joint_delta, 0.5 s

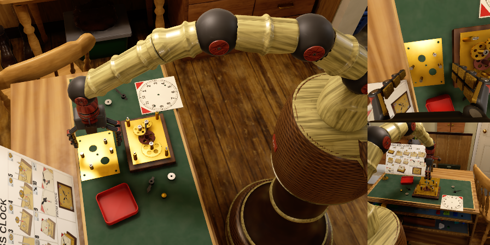R joints -1 57 17 52 0 53 -98, 812 20 82, 1 0 -100, -99 -16 -1, 127. Torso joints 385. Base. Camera 556 718 1220, -3 -57 -82, -100 1 3

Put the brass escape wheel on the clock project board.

R534316557667498464540447 B500500500
